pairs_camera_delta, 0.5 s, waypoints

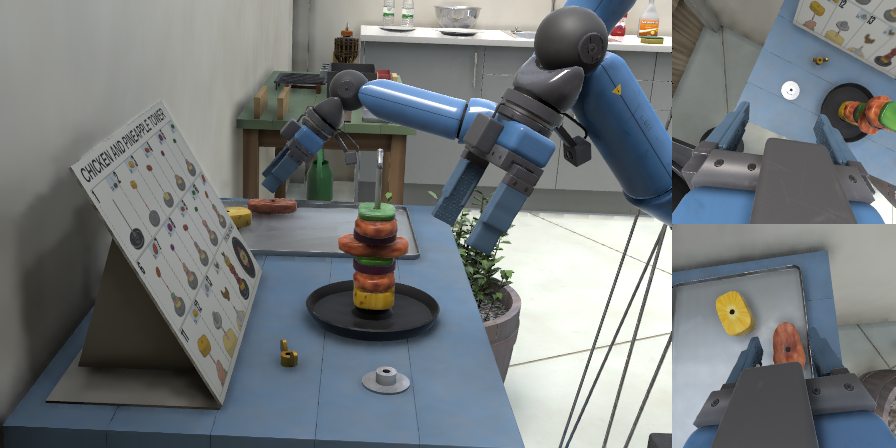R -123 -85 1638, -66 73 18, -7 -30 95, 67. L 140 1 944, -48 86 15, -24 -30 92, 94. Base. Camera 474, 3 -95 -30

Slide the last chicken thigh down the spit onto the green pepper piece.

R: position x=-1 y=+35 z=+11 rotation rx=+0.4 ry=-0.6 rz=+0.2 | L: position x=+0 y=+0 z=+0 | base forward=+0 left=+0 turn_left=+0.0
